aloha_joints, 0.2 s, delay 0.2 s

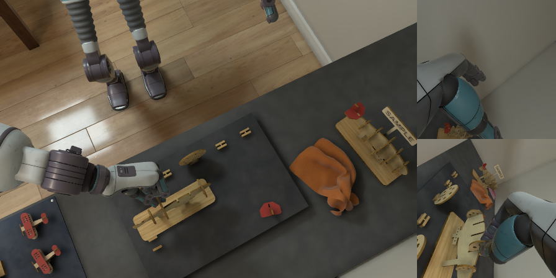R joints 123 40 -97 102 98 -29 -47, 787 35 973, 48 20 -85, -10 98 18, 0, tips 22 46 153, 25 65 155, 9 56 79. L joints 30 143 20 140 -113 100 24, 566 404 1358, 90 37 -23, 38 -93 0, 119, tips 21 13 152, 30 -130 154, 6 -130 154. Torso joints 391. Camera 965 112 1984, -28 8 -96, 29 96 0
[0.519, 2.496, 0.355, 2.452, -1.969, 1.738, 0.428, 1.00, 0.021, 0.013, 0.152, 0.030, -0.130, 0.154, 0.006, -0.130, 0.154, 2.138, 0.698, -1.702, 1.778, 1.710, -0.505, -0.813, 0.00, 0.022, 0.046, 0.153, 0.025, 0.065, 0.155, 0.009, 0.056, 0.079, 0.391]

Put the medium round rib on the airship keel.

[0.518, 2.496, 0.355, 2.452, -1.969, 1.738, 0.428, 1.00, 0.021, 0.013, 0.152, 0.030, -0.130, 0.154, 0.006, -0.130, 0.154, 2.125, 0.700, -1.690, 1.770, 1.737, -0.514, -0.846, 0.00, 0.024, 0.055, 0.150, 0.027, 0.056, 0.152, 0.009, 0.056, 0.079, 0.391]
